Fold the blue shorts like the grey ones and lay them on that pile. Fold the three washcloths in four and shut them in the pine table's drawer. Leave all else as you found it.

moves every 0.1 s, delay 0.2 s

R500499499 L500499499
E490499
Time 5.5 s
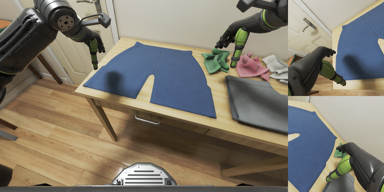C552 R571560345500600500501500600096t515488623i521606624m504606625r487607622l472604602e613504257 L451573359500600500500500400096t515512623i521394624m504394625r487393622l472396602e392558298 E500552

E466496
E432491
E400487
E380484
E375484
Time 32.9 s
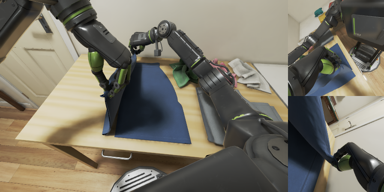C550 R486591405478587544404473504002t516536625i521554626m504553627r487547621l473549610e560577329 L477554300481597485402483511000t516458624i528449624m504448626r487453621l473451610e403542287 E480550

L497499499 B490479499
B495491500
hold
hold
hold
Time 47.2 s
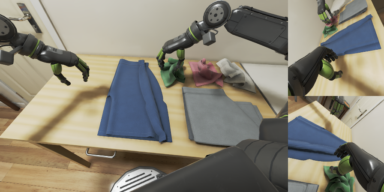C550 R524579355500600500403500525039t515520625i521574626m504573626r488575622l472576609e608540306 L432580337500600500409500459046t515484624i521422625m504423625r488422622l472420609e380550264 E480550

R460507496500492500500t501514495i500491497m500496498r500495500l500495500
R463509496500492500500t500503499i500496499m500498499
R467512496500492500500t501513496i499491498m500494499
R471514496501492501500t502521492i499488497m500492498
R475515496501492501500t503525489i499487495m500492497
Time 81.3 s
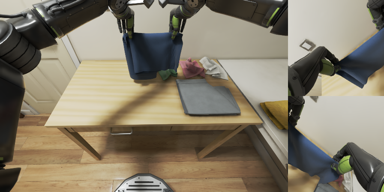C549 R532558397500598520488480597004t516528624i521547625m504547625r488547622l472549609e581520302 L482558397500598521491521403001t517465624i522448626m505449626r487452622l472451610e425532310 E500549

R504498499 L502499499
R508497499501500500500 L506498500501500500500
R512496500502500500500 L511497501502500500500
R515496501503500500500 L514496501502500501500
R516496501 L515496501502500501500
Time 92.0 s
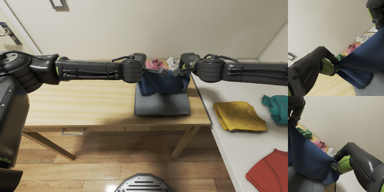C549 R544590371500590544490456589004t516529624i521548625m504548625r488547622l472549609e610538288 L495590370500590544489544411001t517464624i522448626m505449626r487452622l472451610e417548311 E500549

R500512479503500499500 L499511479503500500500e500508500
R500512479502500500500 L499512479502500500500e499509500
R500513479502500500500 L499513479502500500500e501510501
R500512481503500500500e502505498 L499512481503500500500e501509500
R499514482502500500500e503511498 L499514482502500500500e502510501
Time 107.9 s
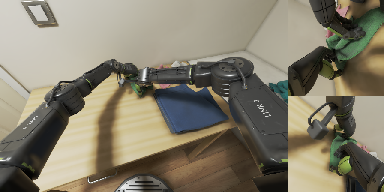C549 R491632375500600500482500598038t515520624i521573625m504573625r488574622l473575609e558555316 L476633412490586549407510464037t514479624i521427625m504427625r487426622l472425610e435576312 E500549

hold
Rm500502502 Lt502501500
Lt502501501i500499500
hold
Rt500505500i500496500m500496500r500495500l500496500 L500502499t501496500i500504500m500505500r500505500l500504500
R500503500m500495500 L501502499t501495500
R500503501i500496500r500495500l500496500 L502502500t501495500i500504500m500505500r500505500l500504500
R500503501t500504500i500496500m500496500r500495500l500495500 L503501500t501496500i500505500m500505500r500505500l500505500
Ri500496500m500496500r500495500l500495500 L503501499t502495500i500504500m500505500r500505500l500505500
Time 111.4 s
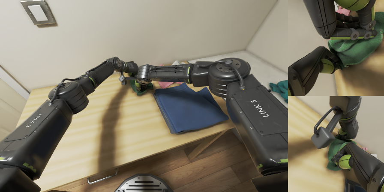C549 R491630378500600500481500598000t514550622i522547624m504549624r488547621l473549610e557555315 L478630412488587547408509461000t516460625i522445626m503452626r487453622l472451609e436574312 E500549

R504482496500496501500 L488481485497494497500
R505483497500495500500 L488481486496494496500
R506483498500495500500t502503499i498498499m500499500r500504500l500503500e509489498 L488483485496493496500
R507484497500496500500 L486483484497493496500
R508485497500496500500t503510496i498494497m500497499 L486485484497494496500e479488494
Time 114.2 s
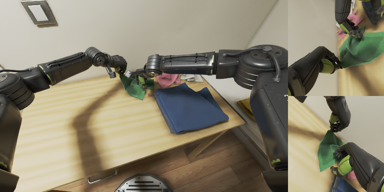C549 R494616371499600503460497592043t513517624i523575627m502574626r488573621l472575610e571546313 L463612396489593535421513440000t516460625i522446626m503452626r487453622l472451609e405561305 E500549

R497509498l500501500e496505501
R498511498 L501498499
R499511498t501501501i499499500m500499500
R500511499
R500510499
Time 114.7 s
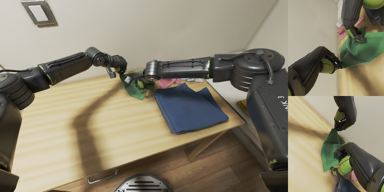C549 R493622370499600503459497591046t514516624i522577626m504577626r488577621l473579609e569550314 L464612397489593535421513440000t516460625i522446626m503452626r487453622l472451609e405561305 E500549

R500508498
R500504499
R501502499
hold
hold
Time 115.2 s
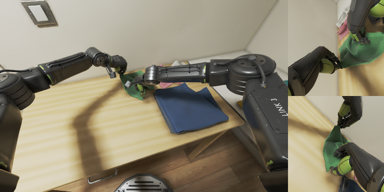C549 R492627370499600503459497591044t514517625i521576626m504576626r488577621l473579609e568552314 L464612396489593535421513440000t516460625i522446626m503452626r487453622l472451609e405561305 E500549

hold
R500500499
R500503500
R500505500
R500506500
R500506500501500500500
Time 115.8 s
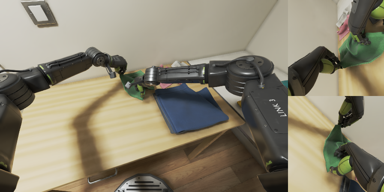C549 R492628370499600503459497591044t514517625i521576626m504576626r488577621l473579609e568553314 L464612397489593535421513440000t516460625i522446626m503452626r487453622l472451609e405561305 E500549

R500506500
R500505500
R500503500
hold
R501499499
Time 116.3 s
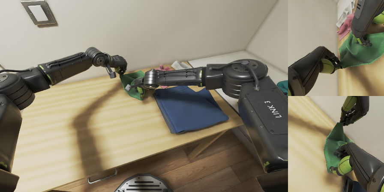C549 R492632371499600504459496591044t514517625i521576626m504576626r488577621l473579609e567556314 L464612397489593535421513440000t516460625i522446626m503452626r487453622l472451609e405561305 E500549

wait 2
R501500499
R501501499
R501502499
R500503499
R500504499i500500499
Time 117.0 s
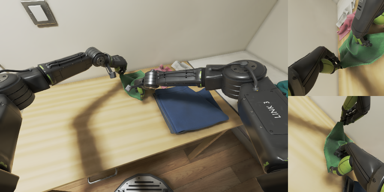C549 R492633371499600504459496591044t515517625i521576626m504576626r488577621l473579609e567556314 L464612397489593535421513440000t516460625i522446626m503452626r487453622l472451609e405561305 E500549

Rt501500499
Rt501501499
hold
R501503498m501501499
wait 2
Rr500496500l500496500
Rt501505500i500498500m500499500r500495500l500495500
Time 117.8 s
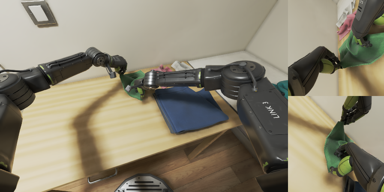C549 R492633371499600504459496591045t514517624i521576625m504577625r488577621l473579609e566557314 L464612397489593535421513440000t516460625i522446626m503452626r487453622l472451609e405561306 E500549

R501503499t501515499i500493500m500496500
Rt503527494i500487498m500493499
R500503499t504535489i500482496m500490498r500497500l500497500
R500503499t503527489i499483495m500489497r500494500l500494500
Rt501515494i499487497m500490499r500493500l500493500
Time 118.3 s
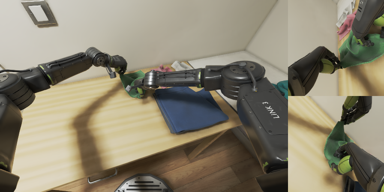C549 R492633371499600504459496591018t516536621i521567624m505571624r488572621l473574609e566557314 L464612397489593535421513440000t516460625i522446626m503452626r487453622l472451609e405561306 E500549

R501502498t501512495i499487497m500492499r500493500l500493500
Rt501513494i500486496m500494499r500495500l500494500
R501504498t502516493i500485495m500493499r500495500l500495500
Ri500484495r500496500l500496500
R501504498t502517492m500494499r500497500l500497500
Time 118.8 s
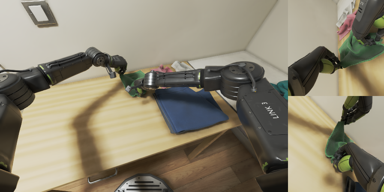C549 R492634372499600504459495591000t517546618i521561624m504561623r488562621l472564609e566558314 L463612397489593535421513440000t516460625i522446626m503452626r487453622l472451609e405561306 E500549

Rt502518491i499482494m500493498r500497500l500497500
Rt502519491m500493498r500497500l500497500
R501504499i499482493m500493497r500497500
Rt502520490i500481493m500493498l500498500
R501504499t502521489m501492497r500498500
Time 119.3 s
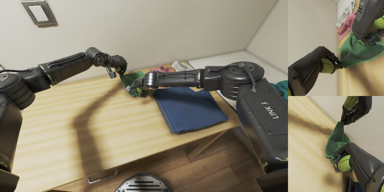C549 R492633372498600505459495591000t517546619i520561625m504558624r488557621l472558609e566558314 L464612397489593535421513440000t516460625i522446626m503452626r487453622l472451609e405561306 E500549

R501504499i499480492l500499500
R500504499t501522489i498480492m500493497r500498500l500498500
hold
R500504499m500493497
R500504499t501522488i498479492m501492497r500499500
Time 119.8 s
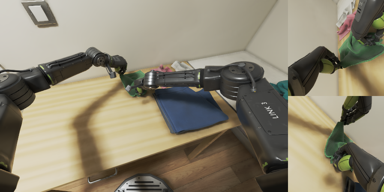C549 R492633372498600504459495591000t518546620i521560625m504557624r488554622l472556609e566558315 L464612397489593535421513440000t516460625i522446626m503452626r487453622l472451609e405561306 E500549

R500503499
Ri499478491r500499500l500499500
R501504500t502523487r500499500
Rt502524487i499478491m501492497
hold
Ri498478491r500499500l500499500
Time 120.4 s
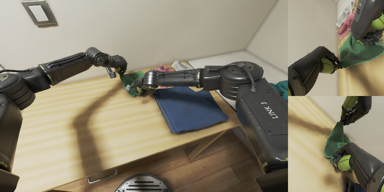C549 R492633373499600504459495591000t519546621i523560626m504555624r488553622l472555609e566558315 L464612397489593535421513440000t516460625i522446626m503452626r487453622l472451609e405561306 E500549

R502503499i501477491
hold
R502504499
hold
Rm501493497
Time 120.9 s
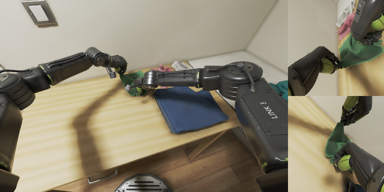C549 R491633373498600504459495591000t516546621i515561626m504553624r488551622l472553609e565558314 L464612397489593535421513440000t516460625i522446626m503452626r487453622l472451609e406561306 E500549

Rt503525487
hold
R502500498r500499500l501499500 L499497498
R502493497t503525486i503476490 L497495496499499499500
R501483496i503475490m500492496 L494490494499497498500
R500472495t501525486r500499500l500499500 L492486491498496498500
R500466494499500499500i493476490 L490483488498496498500
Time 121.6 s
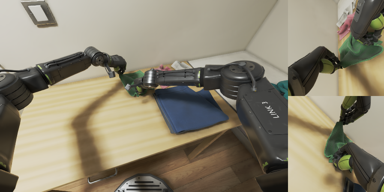C549 R491631372499600504459496591000t520548621i524561627m505550623r488551622l473553609e566557314 L462611396490593534422514439000t516460625i522446626m503452626r487453622l472451609e404560305 E500549

R500465494m500498499r500499500l500499500e502479499 L490482487498496498500
R501467495r500499500l500499500e503478498 L490481488498496498500
R502468495500499500500t504519489i495476490m501497499 L491481488497497498500
R502467494501498500500 L492480487497497498500
R503467493502498500500 L492480485498497498500
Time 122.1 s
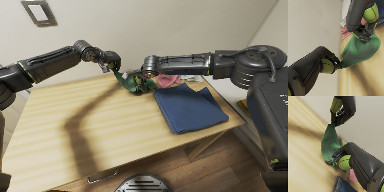C549 R491612370500600503458497591000t515553619i524560627m504548622r488549622l472551609e569544313 L456601389491595530428514433000t515460625i522446626m503452626r487453622l472451609e396555300 E500549

R503467493503498500500i497475489r500499500l500499500 L492478484498497498500
R503468493502498499500 L492477484498497498500
R504468493502498499500m500496498e506481494 L493476483498497498500e489488490
R504468493502497500500e508481493 L493476482498497498500
R504467492503497500500 L493475481497497498500
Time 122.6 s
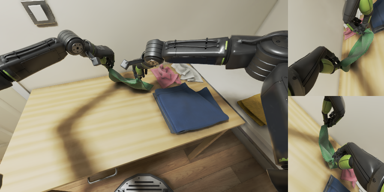C549 R492597367500600507455494589000t515553619i522560627m504548622r488548622l472550609e573537311 L452591382494596526432515428000t515460625i522446626m503452626r487453622l472451609e391552296 E500549

R505467492503498500500t505519488 L493474481497497497500
R505468492502498500500i497474489 L493473480498497498500
R505469491502498499500 L494472480498497498500
R506468491502498499500 L494471479498497498500
R506468491502497500500e507484491 L494471478498497498500
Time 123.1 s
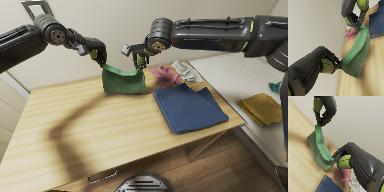C549 R494580363500599511451490587000t515553619i523560627m504548622r488548622l472550609e577528307 L448578372496597522437515424000t515460625i522446626m503452626r487453622l472451609e384546289 E500549

R506469491502497500500 L495471478498497498500
R506472492502498500500 L496472479498497498500
R506478493502499500500 L497476482498497499500
R505483495502499500500 L497482486498498499500
R504489497 L499488492
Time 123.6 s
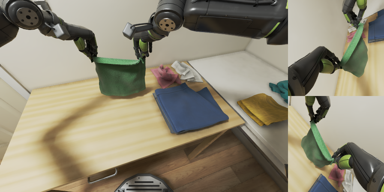C549 R497564359500599515447487584000t515553619i523560627m504548622r488548622l472550609e581521303 L445563361499598519442515420000t515460625i522446626m503452626r487453622l472451609e380542282 E500549

L500495496
hold
hold
L500499500
hold
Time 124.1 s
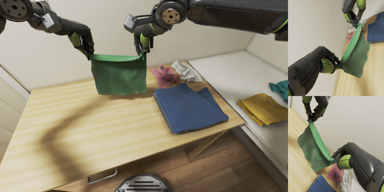C549 R498560358500599517447486583000t515553619i523560627m504548622r488548622l472550609e583519301 L444559358500599517443514419000t515460625i522445626m503452626r487453622l472451609e379540281 E500549

hold
hold
hold
hold
hold
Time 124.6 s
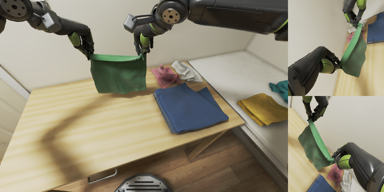C549 R498560358500599517447486583000t515553619i523560627m504548622r488548622l472550609e583519301 L444559358500599517443514419000t515460625i522445626m503452626r487453622l472451609e379540281 E500549

hold
hold
hold
hold
hold
